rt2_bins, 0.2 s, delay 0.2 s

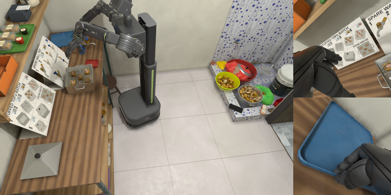R 414 -661 16, 0 0 -100, 91 -42 0, 0, tips 10 33 104, 19 41 105, 5 45 105, -9 36 47, -18 35 43. L 487 140 436, 0 0 -100, -100 0 0, 81, tips 13 10 103, 18 -89 104, 3 -90 105, -11 -90 102, -24 -88 86. Base. Camera 476 1242 1266, -25 -55 -80, -91 42 0

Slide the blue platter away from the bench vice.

0 128 128 128 128 128 128 255 128 128 128 128 128 128 128 128 128 128 128 128 128 128 128 128 128 128 128 128 128 0 128 128 128 128 128 128 128 128 128 128 128 128 128 128 128 128 128 128
